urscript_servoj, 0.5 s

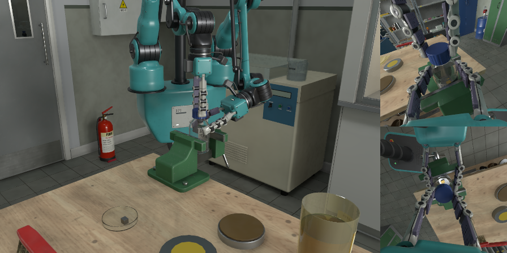R joints -5 22 126 0 90 101, 530 -139 205, 0 0 -100, 99 -11 0, 43. L joints -9 51 164 69 74 96, 529 -131 145, 14 -93 -34, -99 -14 0, 64. Torso joints 280. Camera 1457 -537 505, -88 35 -34, 37 93 1
servoj([-0.0791, 0.3891, 2.2001, -0.0002, 1.5674, 1.7628]) # right
rq_move(161) # right
servoj([-0.1544, 0.8957, 2.8587, 1.2075, 1.2890, 1.6736]) # left
rq_move(115) # left
set_torso([0.280])

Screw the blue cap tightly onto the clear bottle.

servoj([-0.0790, 0.3959, 2.2069, -0.0006, 1.5691, 2.8457]) # right
rq_move(182) # right
servoj([-0.1553, 0.8954, 2.8582, 1.2061, 1.2876, 1.6737]) # left
rq_move(137) # left
